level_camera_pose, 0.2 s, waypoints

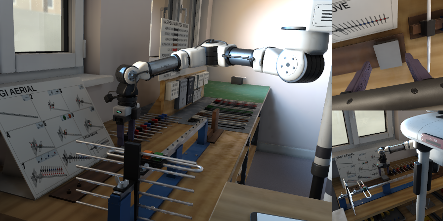R -119 344 1093, 1 100 0, 34 0 94, 70. Base. Camera 410, 1 21 98, 100 -6 0
R470586523501600500534500594070 B500500500

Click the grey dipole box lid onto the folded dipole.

R471592523501600500533500594070
